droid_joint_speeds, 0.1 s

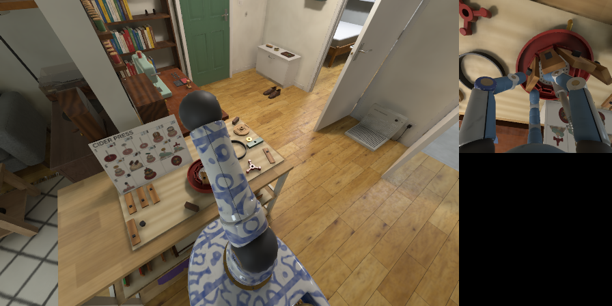R joints 0 42 -24 100 22 43 -108, 515 -152 157, -1 -1 -100, 29 96 -2, 33, tips 0 -26 144, 23 10 148, -20 9 145. Torso joints 592. Base. Camera 5 108 853, 55 -36 -75, -55 -83 0

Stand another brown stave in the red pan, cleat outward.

[0.00, 0.00, 0.00, 0.00, 0.00, 0.00, 0.00, 0.79, 0.000, 0.000, 0.000, 0.000, 0.000, 0.000, 0.003, -0.010, 0.004, 0.000, 0.000, 0.000, 0.00]
